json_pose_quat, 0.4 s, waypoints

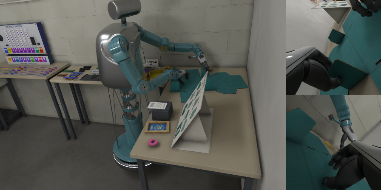R 451 123 28, 32 35 -88, 59 65 47, 30, tips 15 24 124, 21 69 126, 4 70 125. L 632 234 59, 38 -20 -90, -14 95 -27, 9, tips 16 -34 125, 21 -57 126, 4 -59 125. Base. Camera 462 -1526 811, -19 86 -47, 98 16 -12
{"right": {"position": [0.451, 0.123, 0.028], "rotation": [0.087, 0.350, 0.905, 0.226], "gripper": 0.030, "thumb": [0.015, 0.024, 0.124], "index": [0.021, 0.069, 0.126], "middle": [0.004, 0.070, 0.125]}, "left": {"position": [0.632, 0.234, 0.059], "rotation": [0.184, -0.096, 0.971, -0.119], "gripper": 0.009, "thumb": [0.016, -0.034, 0.125], "index": [0.021, -0.057, 0.126], "middle": [0.004, -0.059, 0.125]}, "base": [0.000, 0.000, 0.000]}

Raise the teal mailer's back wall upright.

{"right": {"position": [0.450, 0.120, 0.020], "rotation": [0.086, 0.352, 0.906, 0.221], "gripper": 0.045, "thumb": [0.014, 0.009, 0.125], "middle": [0.004, 0.069, 0.125]}, "left": {"position": [0.632, 0.234, 0.058], "gripper": 0.000, "thumb": [0.015, -0.040, 0.123], "index": [0.021, -0.048, 0.124], "middle": [0.004, -0.055, 0.125]}}
